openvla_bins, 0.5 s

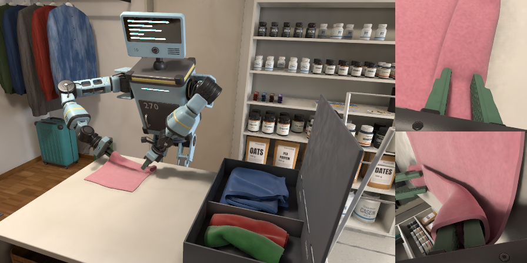R -430 145 1380, 77 63 6, -60 69 42, 8. L -270 177 1334, -57 69 45, 32 -32 89, 26. Base. Camera 1467, 4 -94 -35

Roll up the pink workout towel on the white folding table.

125 126 128 130 127 127 21 128 128 128 128 128 128 60 128 128 128
